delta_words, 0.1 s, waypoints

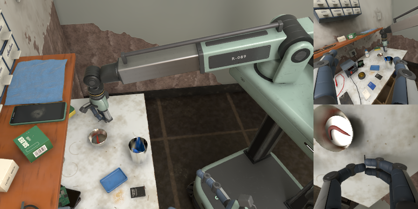R -216 870 669, 0 100 0, -73 0 69, 0, tips 0 -8 129, 12 6 130, -12 6 130. L 84 589 235, -83 9 55, 55 30 78, 126, tips 0 75 145, 12 -74 147, -12 -74 147. Camera 902, 1 76 65, 100 -1 0

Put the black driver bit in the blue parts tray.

R right 1 up 9 near 5 open 1t500505497i500497499m500496498 L right 0
